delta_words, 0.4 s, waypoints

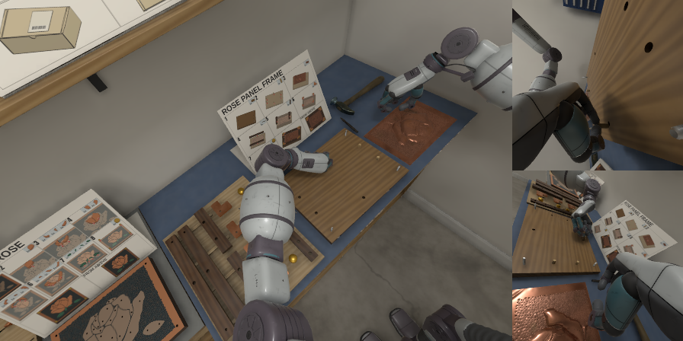R 394 699 645, 0 100 0, -100 0 0, 12, tips 25 36 133, 26 81 135, 8 55 93. L 108 756 516, 27 62 74, -94 0 35, 0, tips 24 -44 133, 28 -67 135, 9 -56 78. Base. Camera 1607, -14 84 53, 99 16 0

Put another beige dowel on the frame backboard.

R right 0 close 1t500500500i500500500m501500500 L near 1 tipnear 3t501497499i501505499m500500500 B500500500
